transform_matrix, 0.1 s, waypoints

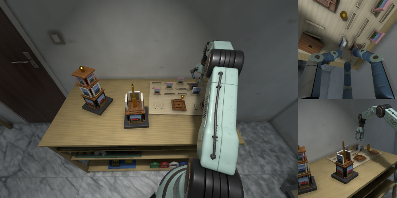R 444 -550 185, 14 -11 -98, 77 -61 17, 32, tips 0 -24 146, 21 12 147, -21 12 147. Base. Head -34 47. Camera 35 165 764, 56 -38 -74, -56 -83 0
matrix: 0.621 0.771 0.138 0.444 0.783 -0.612 -0.107 -0.550 0.002 0.175 -0.985 0.185; gripper: 0.032; thumb: 0.000 -0.024 0.146; index: 0.021 0.012 0.147; middle: -0.021 0.012 0.147
base: 0.000 0.000 0.000
head: -0.593 0.826

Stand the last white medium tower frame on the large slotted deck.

matrix: 0.594 0.792 0.144 0.439 0.805 -0.583 -0.114 -0.577 -0.006 0.184 -0.983 0.147
head: -0.583 0.824
